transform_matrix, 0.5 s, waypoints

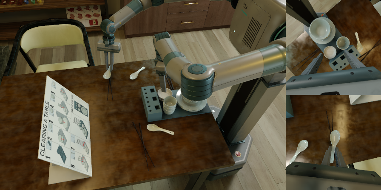R 730 -321 63, 11 23 -97, 91 -41 1, 16. L 468 -24 171, -15 10 -98, 57 82 0, 92. Base. Camera 809 712 1039, -18 -61 -77, -97 26 2
right matrix: 0.391 0.913 0.114 0.730 0.884 -0.407 0.229 -0.321 0.256 0.011 -0.967 0.063; gripper: 0.016
left matrix: -0.812 0.565 -0.145 0.468 0.556 0.825 0.100 -0.024 0.177 0.001 -0.984 0.171; gripper: 0.092
base: 0.000 0.000 0.000

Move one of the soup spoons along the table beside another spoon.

right matrix: 0.217 0.974 0.060 0.667 0.941 -0.225 0.253 -0.299 0.260 0.002 -0.966 0.042; gripper: 0.000
left matrix: -0.850 0.524 -0.055 0.513 0.522 0.852 0.036 0.091 0.066 0.002 -0.998 0.203; gripper: 0.048
